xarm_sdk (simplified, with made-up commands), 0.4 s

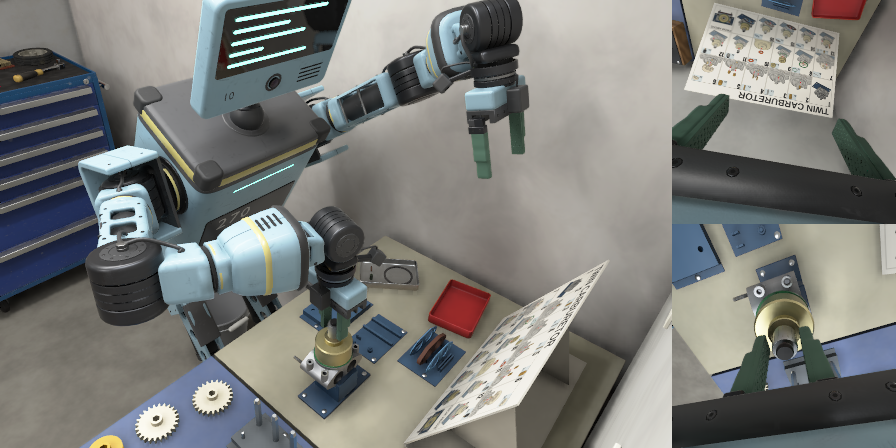R 484 -118 166, 2 0 -100, 100 -9 2, 33. L 622 126 473, 32 0 -95, 0 100 0, 110. Base. Camera 894 -598 833, -54 62 -57, 74 67 3
right.set_servo_cartesian([484.3, -117.6, 166.0, 179.1, -0.3, 84.8])
right.set_gripper_position(253)
left.set_servo_cartesian([622.3, 125.6, 472.9, -179.9, 18.7, -179.9])
left.set_gripper_position(850)
base.move(0.0, 0.0, 0.0)

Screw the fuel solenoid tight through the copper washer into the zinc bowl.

right.set_servo_cartesian([483.9, -117.7, 165.7, 179.3, 0.3, 136.1])
left.set_servo_cartesian([622.4, 125.3, 472.6, -179.9, 18.7, -179.9])
base.move(0.0, -0.1, 0.0)
